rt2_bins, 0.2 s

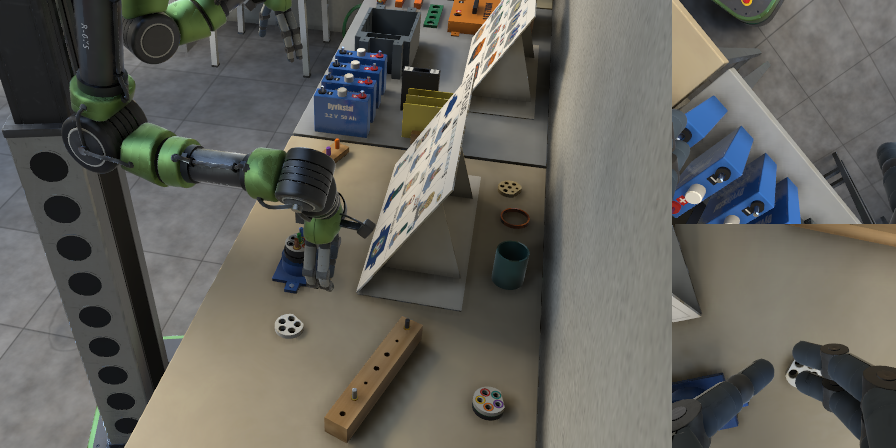R 342 -298 963, 1 -11 -99, -38 -92 10, 13, tips 0 -16 145, 12 15 147, -12 15 146. L 272 421 1042, 0 0 -100, -51 86 0, 126, tips 0 75 145, 12 -74 147, -12 -74 147. Base. Camera 302 -1180 1802, 5 77 -64, 100 -7 0

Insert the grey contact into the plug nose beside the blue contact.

0 134 89 124 129 127 118 228 128 128 128 128 128 128 128 128 128 128 128 128 128 128 128 0 128 128 128 128 128 128 128 128 128 128 128 128
